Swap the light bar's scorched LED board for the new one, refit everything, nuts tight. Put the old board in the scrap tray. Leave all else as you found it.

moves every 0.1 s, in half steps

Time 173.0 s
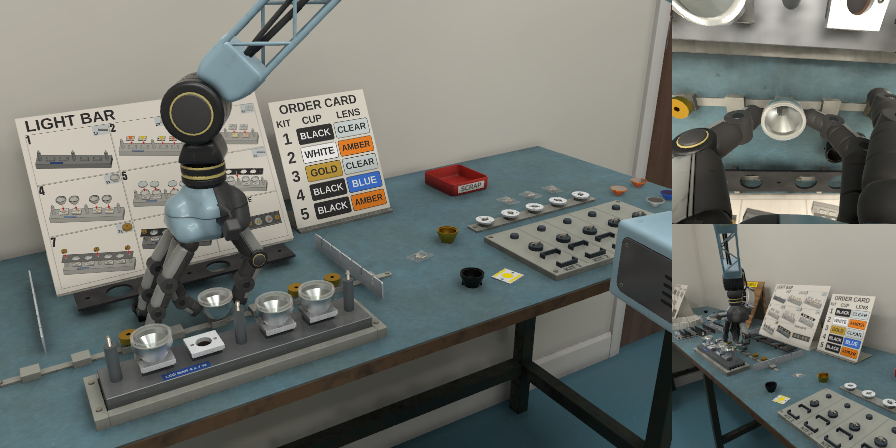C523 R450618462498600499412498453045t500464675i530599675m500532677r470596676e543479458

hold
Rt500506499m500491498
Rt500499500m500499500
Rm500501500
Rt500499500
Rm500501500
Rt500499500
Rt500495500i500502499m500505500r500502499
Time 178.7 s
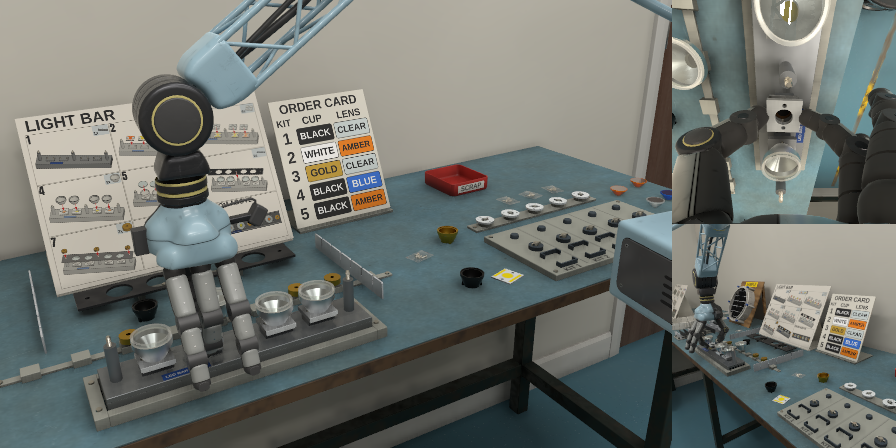C523 R451613432501600498546497411034t500470675i530600675m500527677r470600675e544483463

R492428501500504500500
R477420504500512500500
R444442509500530500500
R411470514500548498500
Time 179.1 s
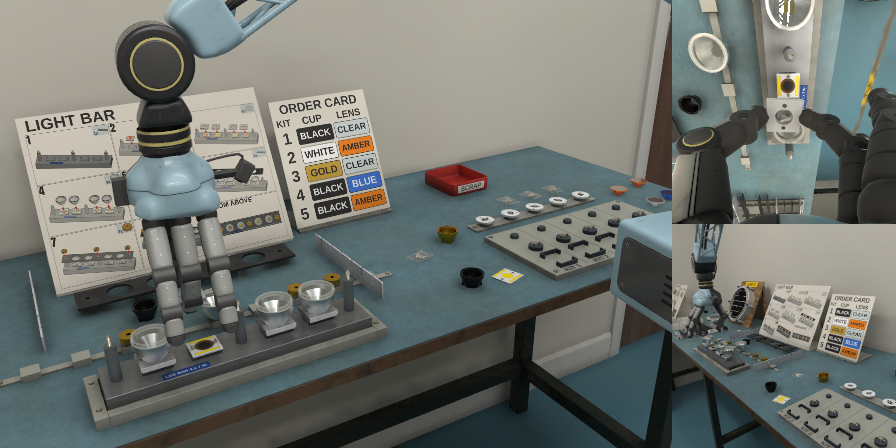C523 R446598433500600498536498407034t500470675i530600675m500527677r470600675e545477460

R394494517500556498500
R392500517500558500500
R398502518500556500500e436564457
R402504518502554500500
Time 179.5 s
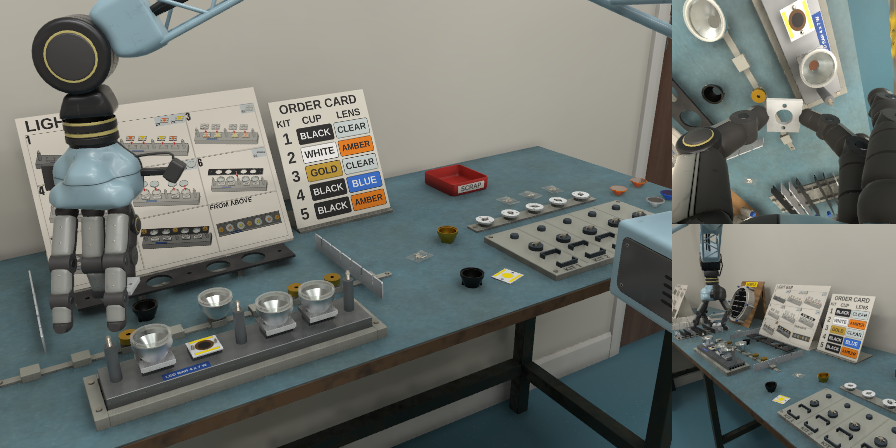C523 R423597437501600497495497400034t500470675i530600675m500527677r470600675e531489451

R417514515502546500500
R436524510502536502500
R460552508502522502500
R479578507502510502500
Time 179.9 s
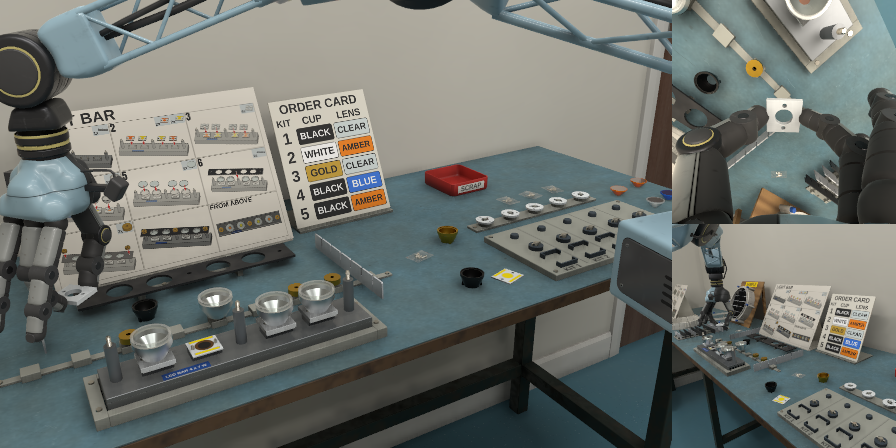C523 R409602440500600497468497405034t500470675i530600675m500527677r470600675e520503443

R491588503502504502500
R500578502
R502562500
R502548498
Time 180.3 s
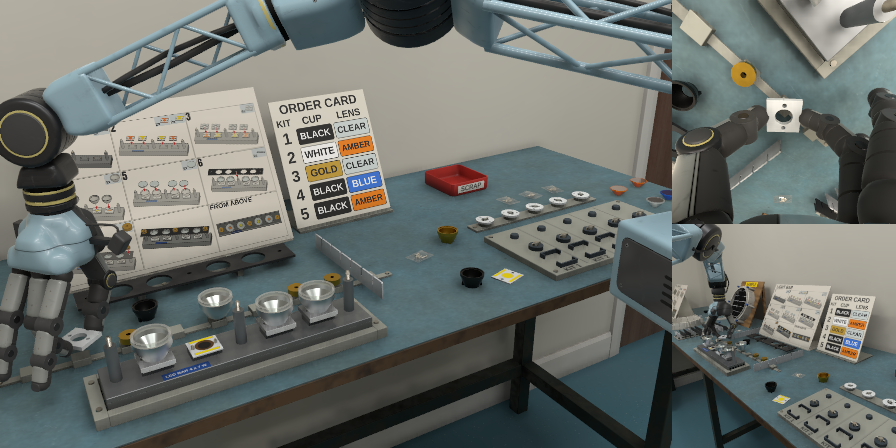C523 R408619440500600497466497406034t500470675i530600675m500527677r470600675e517512442

R500530500
R502518500
R502508500
hold
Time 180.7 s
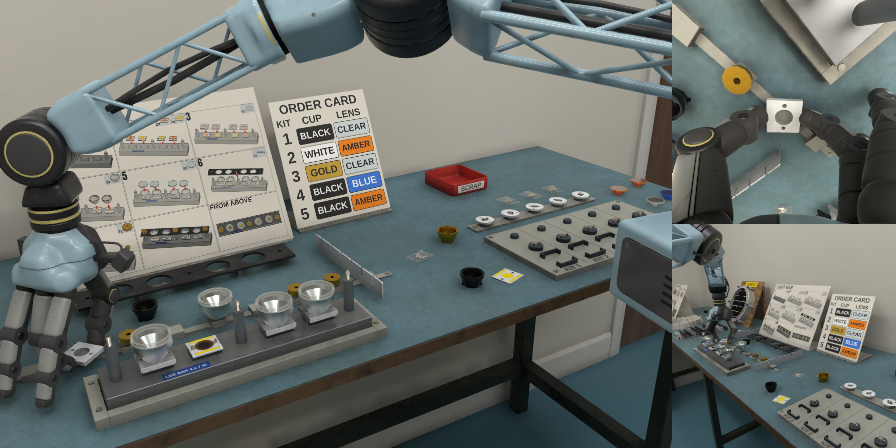C523 R408623440499600498466497406034t500470675i530600675m500527677r470600675e517514442

hold
Rt500509498m500485496
Rt500499500m500499500
Rm500501500
hold
Rt500499500
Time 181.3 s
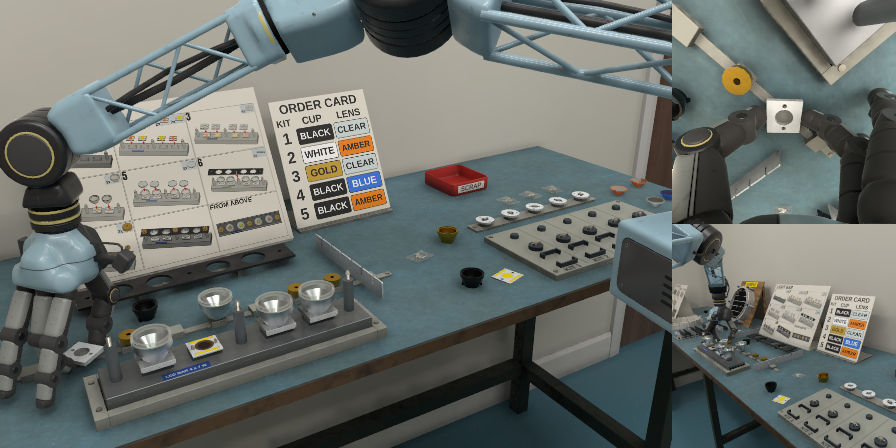C523 R408624440499600498467498406038t500468675i530600675m500530678r470600675e517514442

Rm500501500
R500502500t500495500i500502499m500505500r500502499
Rt500493500i500513492m500506500r500513492
Rt500492500i500514491r500518488
Rt500492501i500513491r500518488
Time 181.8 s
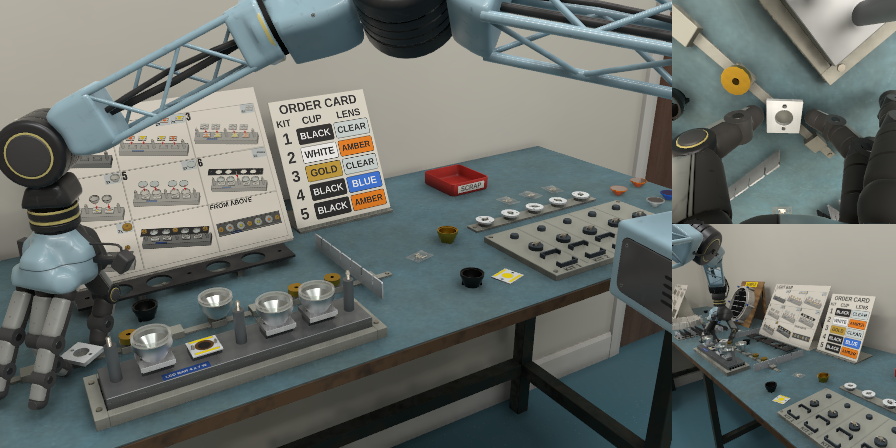C523 R408624440499600498467498406048t500464675i530611668m500535678r470613667e517514442

R502486502t500493501i500512491r500512491
R502462502i500511491r500508493e507482507
R500432500t500500501i500509493r500505495e511466506
R500410500t500503500e512454500
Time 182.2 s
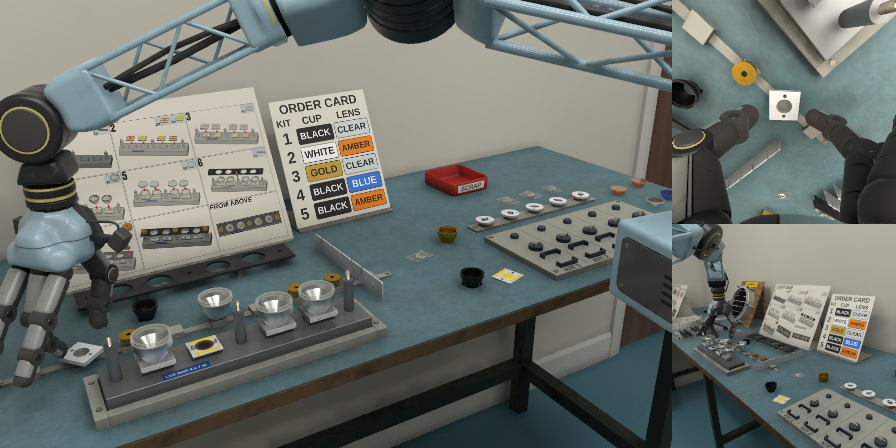C523 R408614440499600498467498406053t500459676i530623658m500536678r470623659e518510443

R502404500r500503498e512450498
R504412501500498500500i500501499e511456498
R512432498500492500500e515458505
R527460494500484498500
